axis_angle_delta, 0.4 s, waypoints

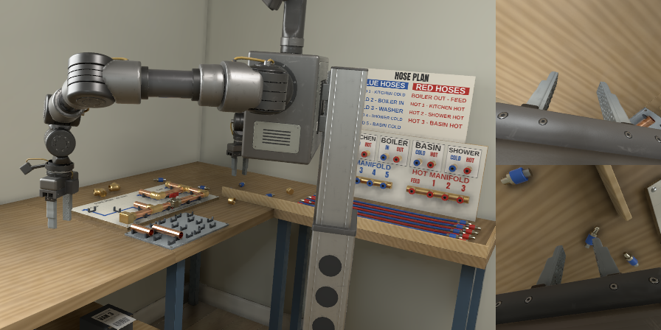R 300 -579 75, 0 0 -100, 64 77 0, 42. L 580 278 92, 0 0 -100, 2 -100 0, 60. Base. Camera -145 1444 542, 20 -96 -20, -97 -21 7

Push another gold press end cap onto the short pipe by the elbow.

right position: -14.0 -5.5 0.0; rotation: 0.04 0.01 -1.00 10.1
left position: 0.0 0.0 0.0; rotation: 0.67 0.74 0.09 0.1
base: 0.0 0.0 0.0
